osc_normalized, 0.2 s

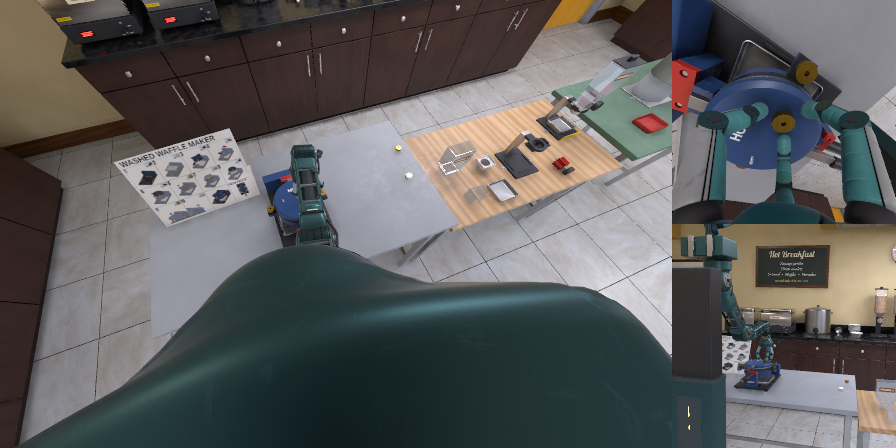R 590 -59 169, -10 -1 -100, -99 -9 10, 45, tips 0 -30 153, 27 16 152, -27 15 153. Base. Camera 89 -18 901, 41 -13 -90, -30 -95 0

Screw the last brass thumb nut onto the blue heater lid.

[-0.001, -0.007, 0.000, 0.000, 0.000, 0.000, 0.40, 0.000, 0.000, 0.000, 0.000, 0.000, 0.000, 0.000, 0.000, 0.000, 0.000, 0.000, 0.000]
